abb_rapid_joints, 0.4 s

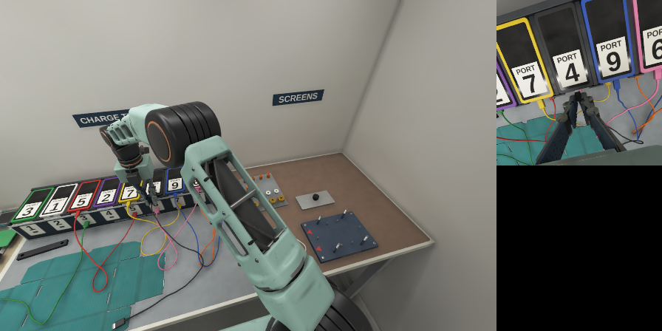R joints -28 51 11 66 -9 64 38, 551 349 123, -1 0 -100, 1 -100 0, 11. Torso joints 373. Base. Camera 2 114 698, 73 -19 -65, -25 -97 0
MoveAbsJ [-27.9,51.1,10.7,66.1,-9.0,63.8,38.3], vmax, fine, tool0;
g_MoveTo 11.3;
Set_torso [373.3];
Set_base [0.0,0.0,0.0];

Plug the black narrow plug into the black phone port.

MoveAbsJ [-27.5,53.3,10.5,61.7,-9.1,65.7,37.2], vmax, fine, tool0;
g_MoveTo 0.4;
